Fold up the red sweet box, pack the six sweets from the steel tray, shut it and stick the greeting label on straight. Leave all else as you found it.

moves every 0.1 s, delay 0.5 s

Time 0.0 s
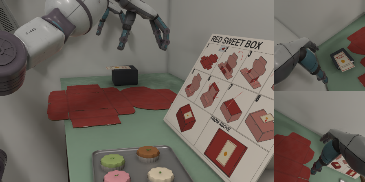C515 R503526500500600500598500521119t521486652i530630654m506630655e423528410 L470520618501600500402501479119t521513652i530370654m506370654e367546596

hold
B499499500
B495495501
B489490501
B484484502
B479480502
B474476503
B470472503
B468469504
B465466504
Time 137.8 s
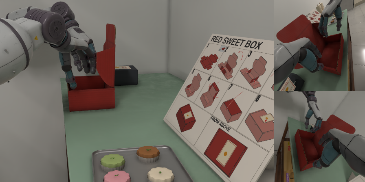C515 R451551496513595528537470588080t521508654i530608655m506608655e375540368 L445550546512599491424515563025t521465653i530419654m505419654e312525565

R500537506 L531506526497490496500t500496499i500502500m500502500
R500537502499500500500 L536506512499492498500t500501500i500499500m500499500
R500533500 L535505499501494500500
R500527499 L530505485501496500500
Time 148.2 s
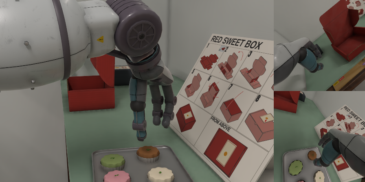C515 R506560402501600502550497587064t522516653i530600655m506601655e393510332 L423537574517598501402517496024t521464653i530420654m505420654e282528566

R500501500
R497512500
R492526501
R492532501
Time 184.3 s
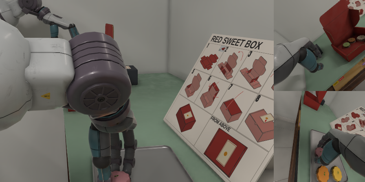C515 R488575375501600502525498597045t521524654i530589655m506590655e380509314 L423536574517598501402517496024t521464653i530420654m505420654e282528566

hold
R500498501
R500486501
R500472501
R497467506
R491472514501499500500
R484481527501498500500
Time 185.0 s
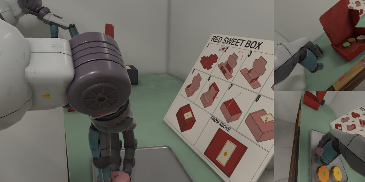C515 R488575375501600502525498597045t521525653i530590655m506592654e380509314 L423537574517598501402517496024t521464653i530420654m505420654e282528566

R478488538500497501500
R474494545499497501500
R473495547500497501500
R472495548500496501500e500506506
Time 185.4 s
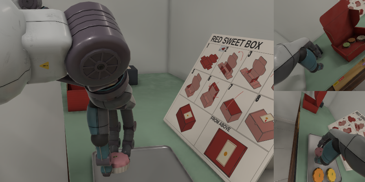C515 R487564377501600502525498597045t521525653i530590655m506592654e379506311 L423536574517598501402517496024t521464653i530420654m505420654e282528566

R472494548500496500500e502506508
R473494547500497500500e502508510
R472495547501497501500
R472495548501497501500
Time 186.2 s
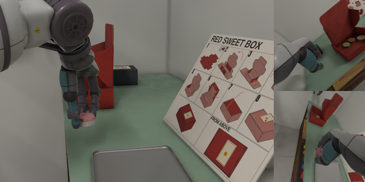C515 R465557414500600501516499599045t521525653i530590655m506592654e379510314 L423537574517598501402517496024t521464653i530420654m505420654e282528566

R473495547500497500500
R472495547501497501500
R473494548501497501500
R477495549500497500500
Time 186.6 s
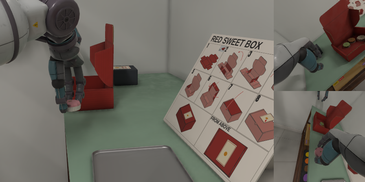C515 R452555434499600501511500599045t521525653i530590655m506592654e381515322 L423536574517598501402517496024t521464653i530420654m505420654e282528566

R482497549500497500500
R492499550
R503500552
R510502553
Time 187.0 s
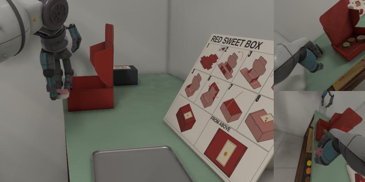C515 R440552455498600501507500600045t521525653i530590655m506592654e384520333 L423537574517599501402517496024t521464653i530420654m505420654e282528566

R512503553
R514503552
R514505549
R512512540
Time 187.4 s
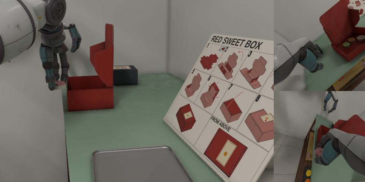C515 R435551476498600500503500600045t521525653i530590655m506592654e389524350 L423536574517598501402517496024t521464653i530420654m505420654e282528566

R510520529
R507530515
R503535505
R500535500
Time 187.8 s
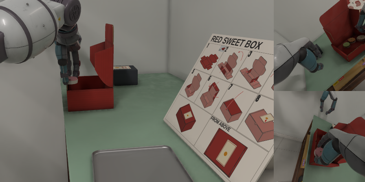C515 R440552499498600500503500600045t521525653i530590655m506592654e395524372 L423537574517599501402517496024t521464653i530420654m505420654e282528566

R499529499
R500522499
R500517500
R500510499
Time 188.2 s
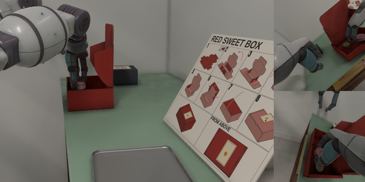C515 R444562510498600500503500600045t521525653i530590655m506592654e396524385 L423537574517598501402517496024t521464653i530420654m505420654e282528566

hold
Rt501508499m500498500
hold
R500502500499500500500t501506499i499497499
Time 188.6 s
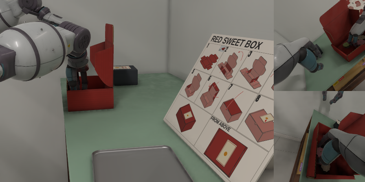C515 R443574510498600500503500600045t521525653i530590655m506592654e393527385 L423536574517598501402517496024t521464653i530420654m505420654e282528566

Rt500502500i500499500m500499500
Rt500499500i500501500m500500499
Rm500501500
Rt500499500i500501500m500501500
Rt500499500i500502500m500502500
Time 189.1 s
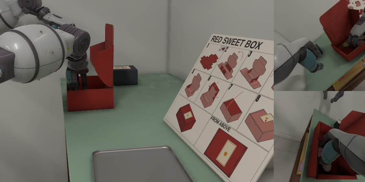C515 R443575510498600501503500600045t521525653i530589655m506592654e392528385 L423537574517598501402517496024t521464653i530420654m505420654e282528566

Rt500497500i500504500m500503500
Rt500496500i500505500m500503500
Rt500496500
Ri500504501
R500499499t500498500
R500485499m500501500
R500468500t500501500m500499500
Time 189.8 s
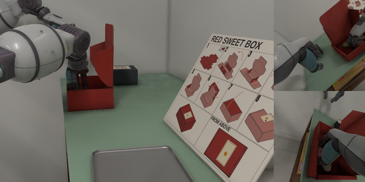C515 R443575510498600500503500600049t521523653i530591654m506594654e392528386 L423537574517598501402517496024t521464653i530420654m505420654e282528566

R500457499
R498459495t500499500i500501499m500502500
R495467484t500495500i500504499m500505500
R492476472i500504500
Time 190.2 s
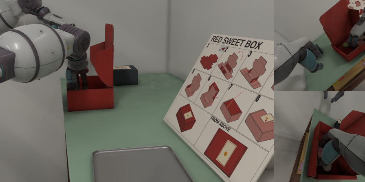C515 R443575510498600500503500600055t521520653i530595655m506596654e392528386 L423537574517598501402517496024t521464653i530420654m505420654e282528566

R488487460
R487493451
R487497447500500501500t501500500
R488497448
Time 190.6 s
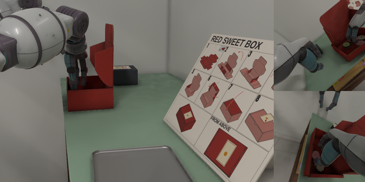C515 R443559509499600500503500600056t521520653i530596655m506596654e396524384 L423536574517598501402517496024t521464653i530420654m505420654e282528566

R490499448
R494500448
R504501449500501501500
R514502451500503501500
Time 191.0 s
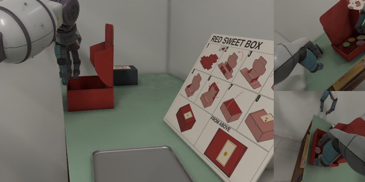C515 R438552493499600500503500600064t521516653i530600655m506600654e394524368 L423537574517598501402517496024t521464653i530420654m505420654e282528566

R520504452499504501500
R523505452499504500500
R525504452500503500500
R526504452500503500500
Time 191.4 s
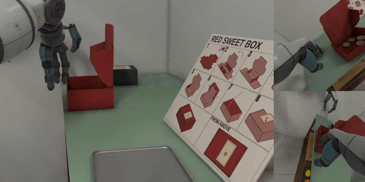C515 R434551471499600500503500600064t521516653i530600655m506600654e388524347 L423536574517598501402518496024t521464653i530420654m505420654e282528566

R526504453500504500500
R525504453500504500500
R525504453500504500500
R524504453500504500500
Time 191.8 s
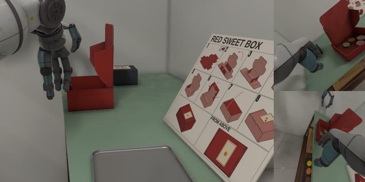C515 R442552450499600500509500600064t522516653i530600655m506600654e383519331 L423536574517598501402517496024t521464653i530420654m505420654e282528566

R524504453500504500500
R525504452500504499500
R525504453500504499500
R525504453499504500500
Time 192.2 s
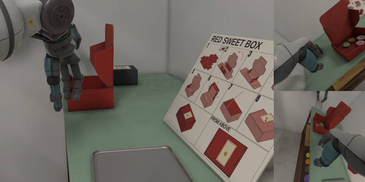C515 R453553430499600501514499599064t522516653i530600655m506600654e380514320 L423536574517598501402517496024t521464653i530420654m505420654e282528566

R525504453499504500500
R525504454500504499500
R525504453500504499500
R524503453500504500500
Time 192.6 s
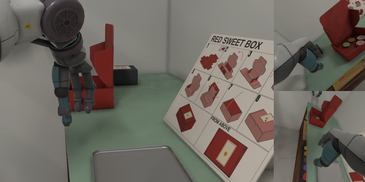C515 R464555409500600502519498598064t522516653i530600655m506600654e376509311 L423536574517598501402517496024t521464653i530420654m505420654e282528566

R524503453500503500500
R524504453499503499500
R525504453499504499500
R523503457500504500500
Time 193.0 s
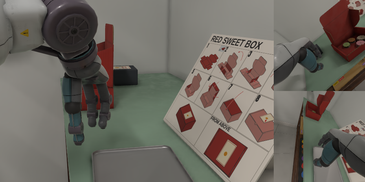C515 R475557389500600502525498597064t522516653i530600655m506600654e375505306 L423537574517598501402517496024t521464653i530420654m505420654e282528566

R514502473
R505501491499501499500
hold
hold
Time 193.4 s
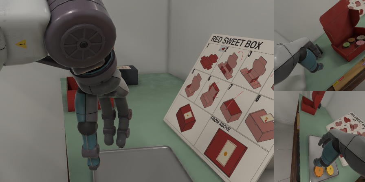C515 R485558369500600503530497595064t522516653i530600655m506600654e376502305 L423536574517598501402517496024t521464653i530420654m505420654e282528566

hold
hold
R500518500500504501500
R500533500500508501500
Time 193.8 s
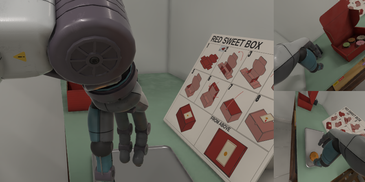C515 R492560356501600503533497594064t522516653i530600655m506600654e378501305 L423537574517598501402517496024t521464653i530420654m505420654e282528566

R499535501500507500500
R500524500t500502500i500498500m500499500
R500514500t500505500i500495500m500495500
R499508501t500505500i500495500
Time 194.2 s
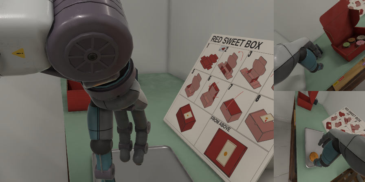C515 R492559357501600503533497594064t522516653i530600655m506600654e378500305 L423536574517598501402517496024t521464653i530420654m505420654e282528566

R500505501t500501500i500499500m500500501
R500506501t500504499i500497499m500499500
Rt499500500i500499500m500499500
Rt500501500i500498500
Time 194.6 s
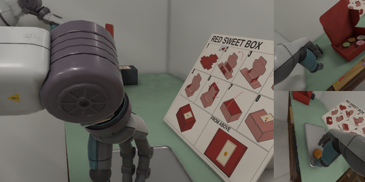C515 R492571357501600503541497591064t522516653i530600655m506600654e376505307 L423536574517598501402517496024t521464653i530420654m505420654e282528566

R500501499t500504500i500497500m500498500
Rt500506500i500496500m500498500
Rt500506500i500496500m500497500
Rt500506500i500496500m500497500
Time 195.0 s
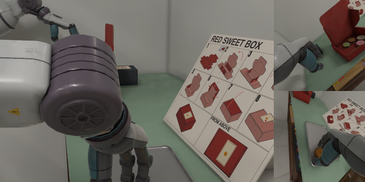C515 R492575357501600503541497591056t522520653i530596655m506597655e376506309 L423536574517598501402517496024t521464653i530420654m505420654e282528566

Rt500506499i500496499m500497499
Rt500506499i500496499m500496499
Rt500507499i500496499
Rm500497500
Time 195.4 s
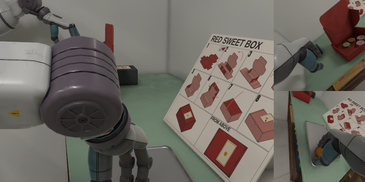C515 R492575357501600502541497591049t522523653i530592654m506594654e376506309 L423536574517598501402517496024t521464653i530420654m505420654e282528566

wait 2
R500486500
R500471502e500487488
R497466507e500485488
R492473514500499500500
R485482527500497500500
